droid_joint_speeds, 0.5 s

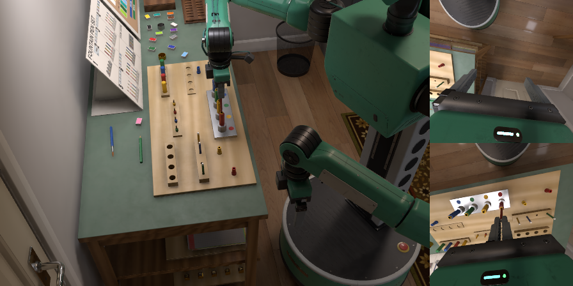R joints 90 71 -83 130 94 -95 84, 429 -315 194, 0 0 -100, 42 91 0, 5. L joints 90 43 -77 111 -85 102 -136, 531 179 244, 0 0 -100, 42 91 0, 110. Torso joints 590. Base. Camera 1037 690 1230, -34 -59 -73, -85 53 -4

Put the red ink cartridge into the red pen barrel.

[-0.02, -0.01, -0.02, 0.00, -0.02, 0.01, 0.01, 1.00, 0.00, 0.00, 0.00, 0.00, 0.00, 0.00, 0.00, 0.00, 0.000, 0.000, 0.000, 0.000]
